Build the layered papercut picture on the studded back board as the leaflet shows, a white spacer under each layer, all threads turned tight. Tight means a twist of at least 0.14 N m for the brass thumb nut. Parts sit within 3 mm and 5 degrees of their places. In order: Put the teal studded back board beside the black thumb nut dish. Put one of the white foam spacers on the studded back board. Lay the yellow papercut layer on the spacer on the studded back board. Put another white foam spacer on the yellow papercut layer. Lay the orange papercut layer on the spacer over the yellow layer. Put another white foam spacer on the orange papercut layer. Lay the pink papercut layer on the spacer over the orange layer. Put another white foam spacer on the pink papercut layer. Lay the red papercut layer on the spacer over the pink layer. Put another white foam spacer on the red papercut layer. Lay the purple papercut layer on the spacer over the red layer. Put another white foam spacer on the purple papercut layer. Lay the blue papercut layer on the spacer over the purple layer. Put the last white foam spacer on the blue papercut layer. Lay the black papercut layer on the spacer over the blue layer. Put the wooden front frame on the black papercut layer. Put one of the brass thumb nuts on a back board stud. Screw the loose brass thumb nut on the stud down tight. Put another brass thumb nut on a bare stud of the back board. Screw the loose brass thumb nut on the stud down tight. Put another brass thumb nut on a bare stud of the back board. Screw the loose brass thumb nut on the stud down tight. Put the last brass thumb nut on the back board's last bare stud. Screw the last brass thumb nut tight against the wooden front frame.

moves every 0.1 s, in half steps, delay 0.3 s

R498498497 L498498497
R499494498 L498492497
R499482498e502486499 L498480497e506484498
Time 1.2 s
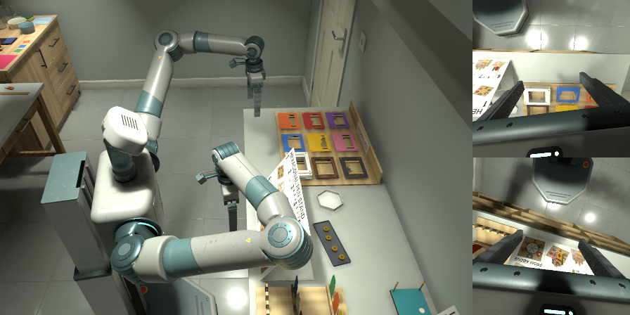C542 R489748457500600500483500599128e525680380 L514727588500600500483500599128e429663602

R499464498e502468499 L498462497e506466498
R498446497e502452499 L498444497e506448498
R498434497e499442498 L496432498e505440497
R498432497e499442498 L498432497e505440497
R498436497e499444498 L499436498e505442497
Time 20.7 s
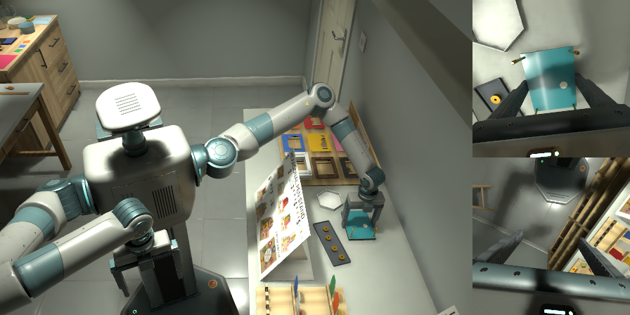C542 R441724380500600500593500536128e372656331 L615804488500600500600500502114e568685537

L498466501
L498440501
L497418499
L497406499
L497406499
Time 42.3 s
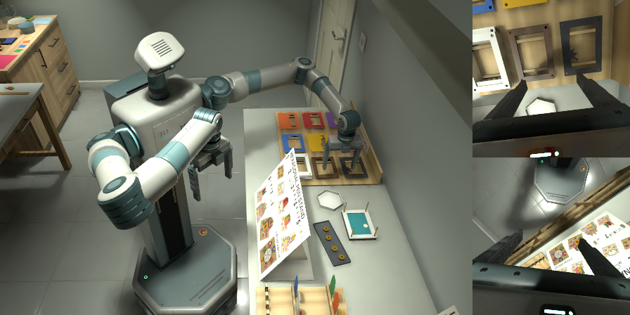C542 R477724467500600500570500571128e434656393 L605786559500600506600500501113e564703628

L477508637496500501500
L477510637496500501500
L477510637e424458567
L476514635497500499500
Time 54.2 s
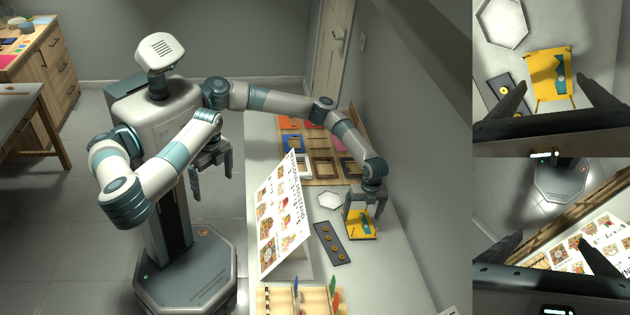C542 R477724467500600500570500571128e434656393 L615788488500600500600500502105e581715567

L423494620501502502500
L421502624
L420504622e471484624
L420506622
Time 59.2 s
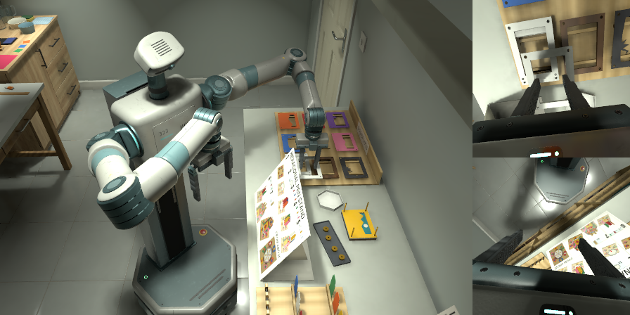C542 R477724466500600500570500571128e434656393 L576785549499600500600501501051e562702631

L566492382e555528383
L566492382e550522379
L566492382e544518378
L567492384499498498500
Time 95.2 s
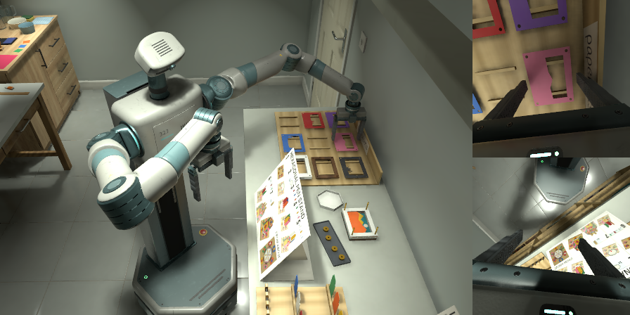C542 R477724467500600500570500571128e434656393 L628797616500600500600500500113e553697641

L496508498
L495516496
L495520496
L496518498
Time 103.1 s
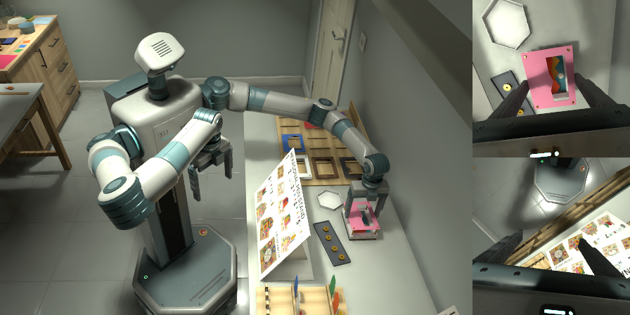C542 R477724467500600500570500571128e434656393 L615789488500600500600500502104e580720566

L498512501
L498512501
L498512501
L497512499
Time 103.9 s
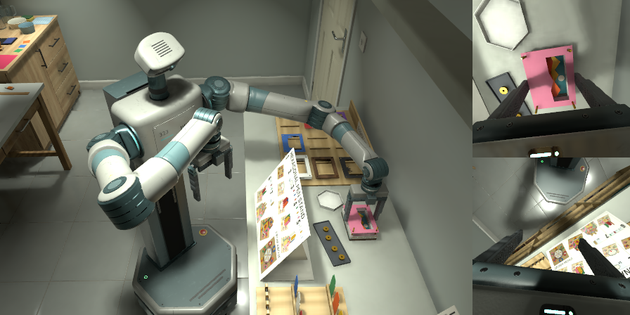C542 R477724467500600500570500571128e434656393 L616794488500600500600500502104e579722565

L497512499
hold
hold
hold
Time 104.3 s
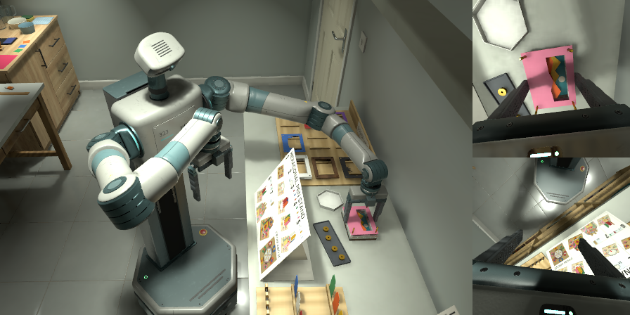C542 R477724467500600500570500571128e434656393 L616796488500600500600500502104e579723565

L498498501500500500510
hold
hold
L496484501
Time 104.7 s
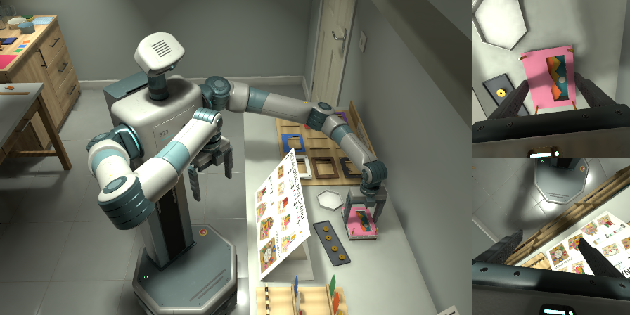C542 R477724467500600500570500571128e434656393 L615797488500600500600500502114e579724565

L496464501500500500460
L493434504500500500460
L490408511500500500460e509458513
L475412535500500500467e509458542
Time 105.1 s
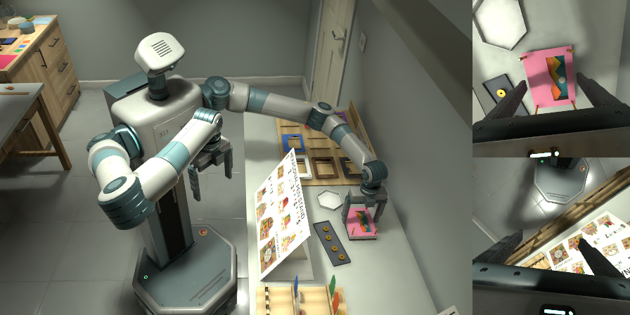C542 R477724467500600500570500571128e434656393 L615796488500600500600500502114e579724565

L454440568
L435476598
L426498613
L424504617
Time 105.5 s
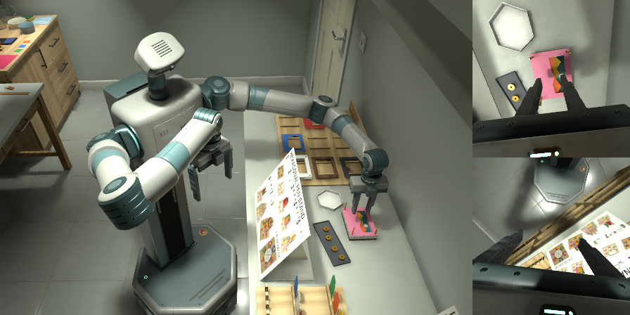C542 R477724466500600500570500571128e434656393 L614783491501600500600499502042e580718568

L424508617501502502500
L423508615
L423508615
L423508615
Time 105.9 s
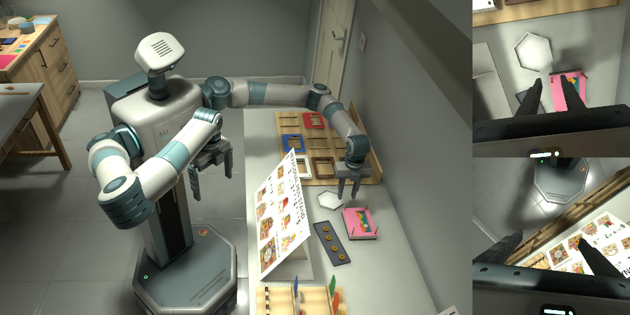C542 R477724467500600500570500571128e434656393 L601783512501600500600499502042e578716594

L423506615
L424506617
L424506617
L424508617
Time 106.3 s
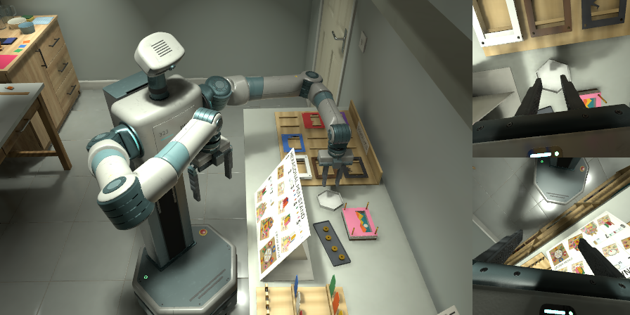C542 R477724467500600500570500571128e434656393 L589784531501600500600499501042e571712614

L423508615
L423510613499502503500
L427514610
L438524591
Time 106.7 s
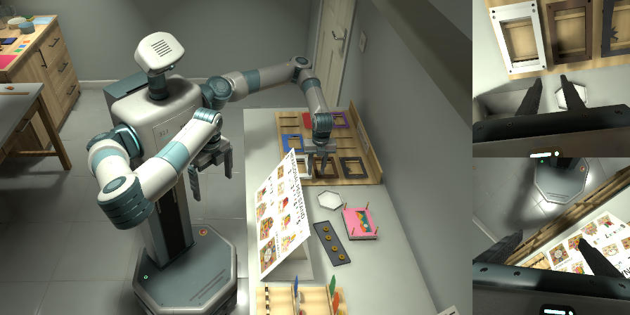C542 R477724467500600500570500571128e434656393 L578785548501600500600499501042e564706628

L456532565
L474530536
hold
hold
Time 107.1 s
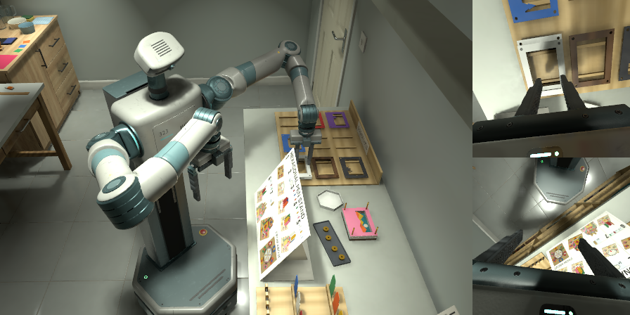C542 R476724467500600500570500571128e434656393 L566789566500600500600500500042e550693644

hold
hold
L494506499
L492516496
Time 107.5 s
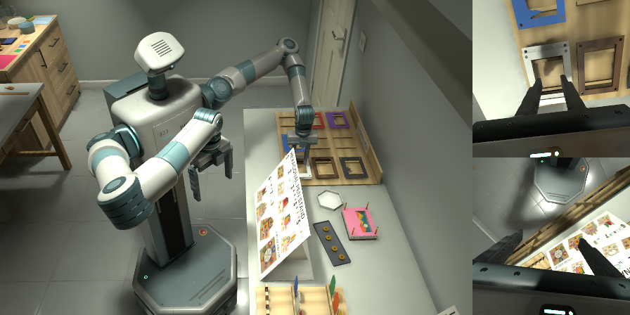C542 R477724466500600500571500571128e434656393 L565792568500600500600500500042e550692645

L492522496
L495522496
L497514499
hold
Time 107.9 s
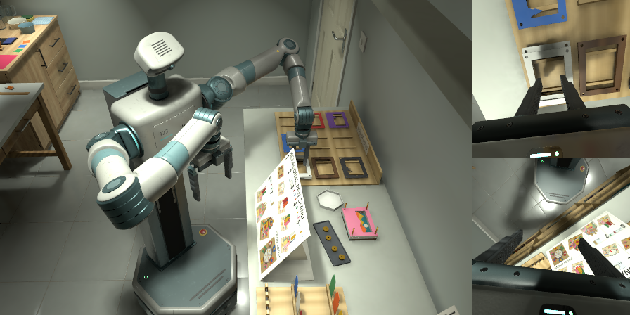C542 R476724467500600500570500571128e434656393 L564794568500600500600500500042e550693645

L498500501
L497498499500500500511
hold
hold
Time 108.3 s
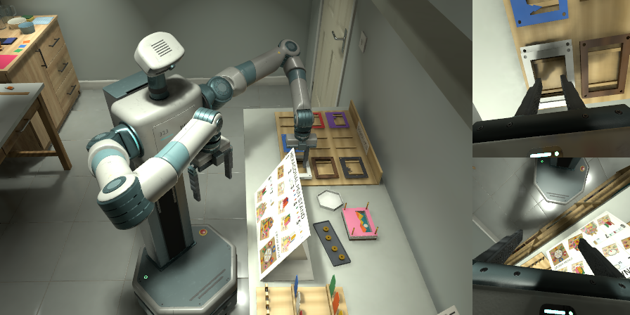C542 R477724467500600500570500571128e434656393 L564796567500600500600500500042e551694644

hold
L498496501
L498482501
L498468501
L497456499
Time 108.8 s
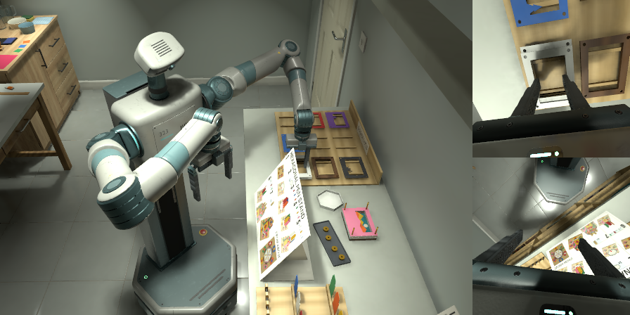C542 R477724467500600500570500571128e434656393 L564796567499600500600501500051e551694644

L496456501
L497468499
hold
hold
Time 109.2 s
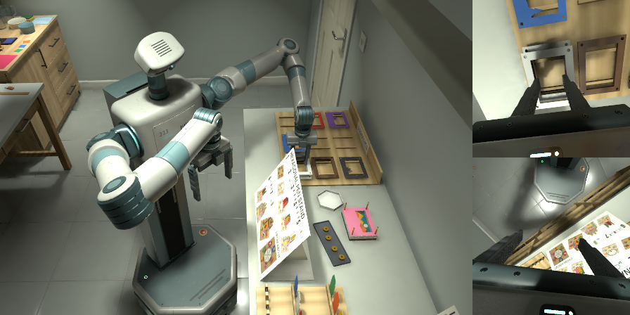C542 R477724467500600500570500571128e434656393 L564791567500600500600500500051e550692645

L497498499
hold
hold
hold
hold
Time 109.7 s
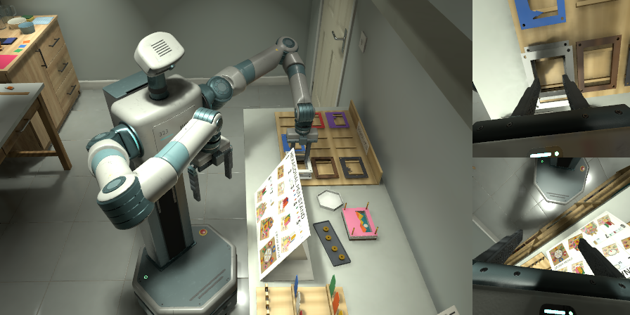C542 R477724467500600500570500571128e434656393 L564789567499600500600501500051e549692645

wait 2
L506492484
L519486464
L535478434
L549476410
L562478395501498497500e571568415
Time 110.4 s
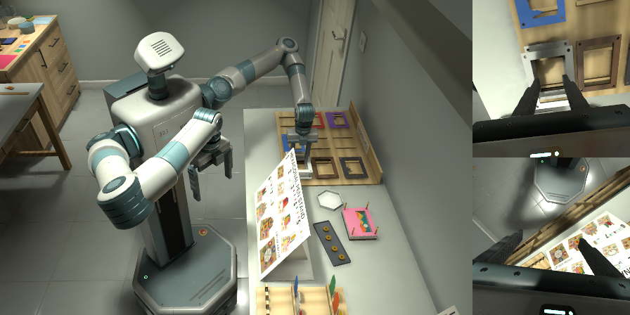C542 R476724467500600500570500571128e434656393 L565788566500600500600500500051e549692645

L566482385e574562401
L567488384e572556391
L567490384e565552388
L567492384
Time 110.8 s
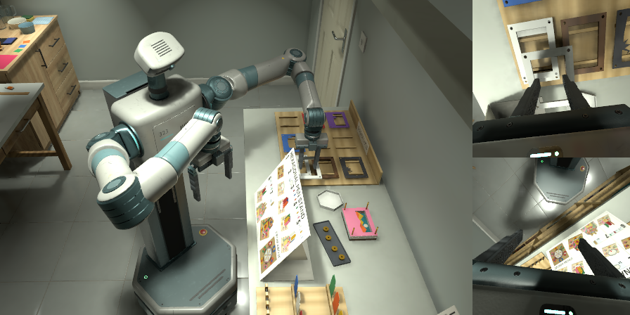C542 R477724466500600500570500571128e434656393 L573785552500600500600500501051e558701636

L567492384
L568492381
L567494384
L569494383
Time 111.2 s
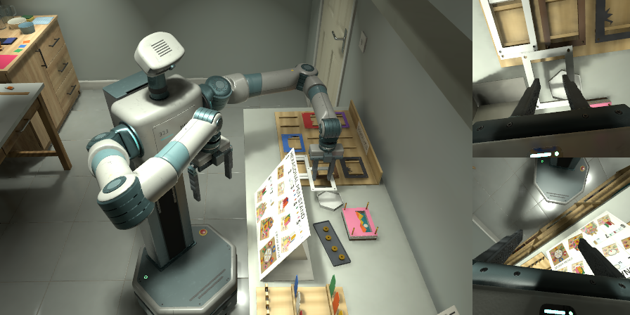C542 R477724467500600500570500571128e434656393 L587784530500600500600500501051e571711613

L569492383499498498500
L567492384e526512368
L567494384
L567498387
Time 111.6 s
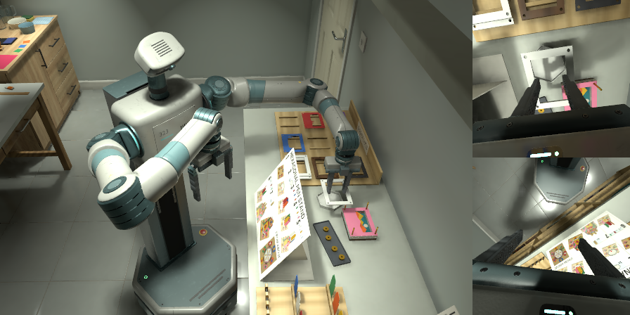C542 R477724466500600500570500571128e434656393 L599783511499600500600501501051e578717593

L563502392
L552506411
L538508434
L524504463
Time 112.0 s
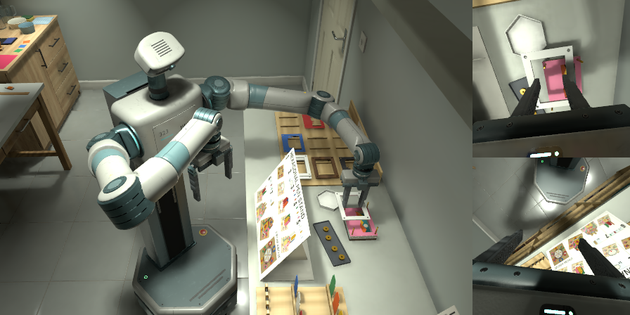C542 R477724466500600500570500571128e434656393 L610783491499600500600501502051e580718571

L511502483
hold
hold
hold
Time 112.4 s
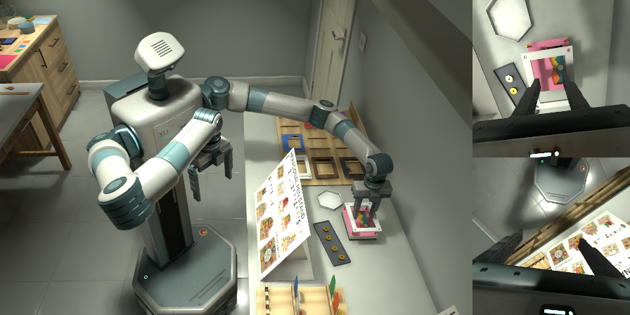C542 R477724466500600500570500571128e434656393 L615784483499600500600501502051e580718561

hold
L497498502
L497496509
L497496514
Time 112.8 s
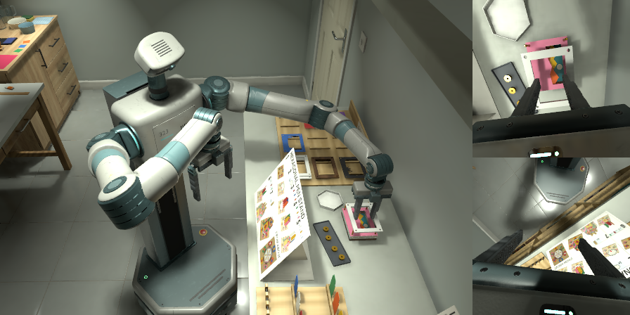C542 R477724467500600500570500571128e434656393 L615784482500600500600500502051e580718560

L498496516
L498498516
L497498514
L497498514
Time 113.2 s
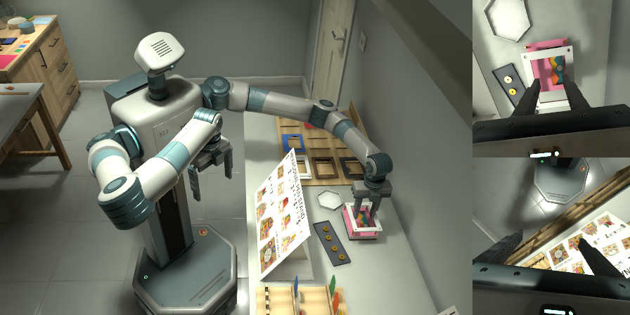C542 R477724467500600500570500571128e434656393 L615784484500600500600500502051e580718562

L496498512
L496500512
L498500511
L497500509
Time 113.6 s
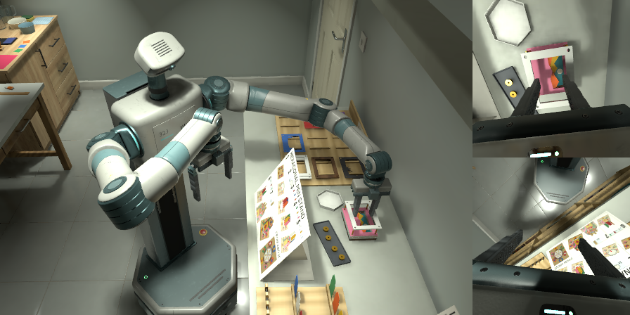C542 R477724467500600500570500571128e434656393 L616784486500600500600500502051e580718564

L497500507
L497502502
L497504499
L497508499
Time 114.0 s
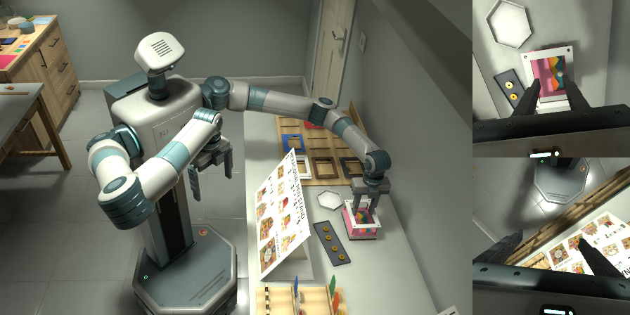C542 R477724467500600500570500571128e434656393 L615785488500600500600500502051e580719566

L497510499
L497512502
L497510499
L497510502
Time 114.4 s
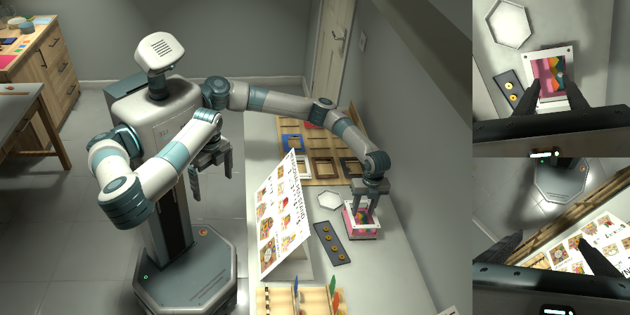C542 R477724467500600500570500571128e434656393 L615786488500600500600500502051e580719566

L497510499
L497512502
L497512499
L498510501
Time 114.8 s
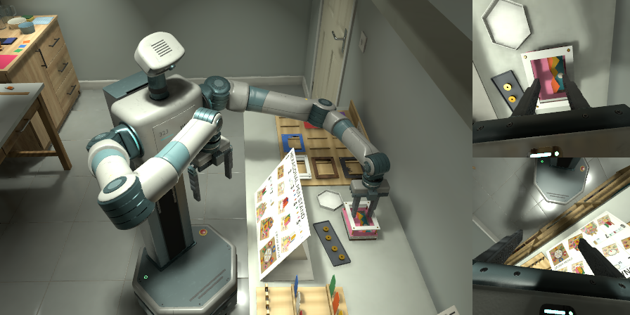C542 R477724467500600500570500571128e434656393 L615788488500600500600500502051e580720566

L497510499
L498510501
L497510499
L497510499
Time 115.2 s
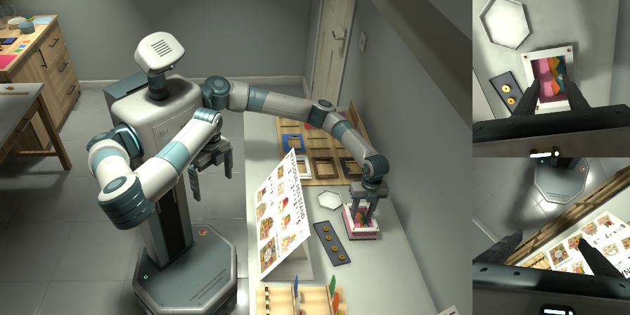C542 R477724467500600500570500571128e434656393 L615791488500600500600500502051e579721566

L497510499
L496512501
L497512502
L497510502
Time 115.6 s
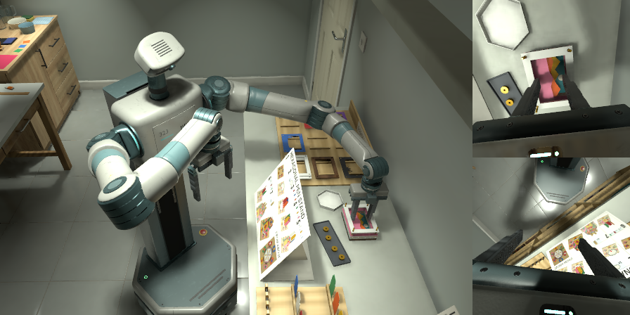C542 R477724467500600500570500571128e434656393 L615793488500600500600500502051e579723565

L498510501
L497508499
hold
hold
